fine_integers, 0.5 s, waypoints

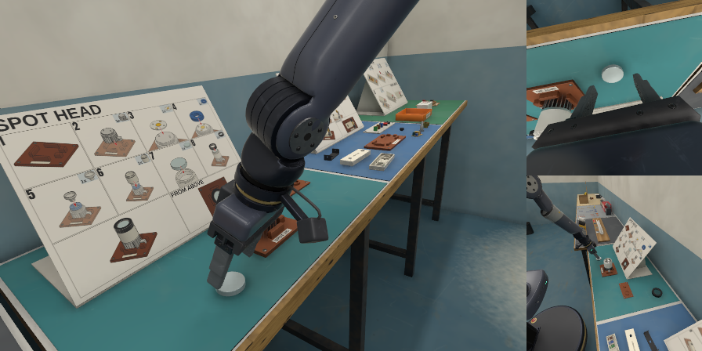R 481 339 47, 41 11 -91, -23 97 2, 68. Base. Camera 188 565 308, 65 -67 -35, -74 -67 -8
48085,33869,4719,-3035,26932,959,6821,0,0,0

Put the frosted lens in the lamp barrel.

49363,34053,1847,-3372,26927,766,5821,6,-18,5
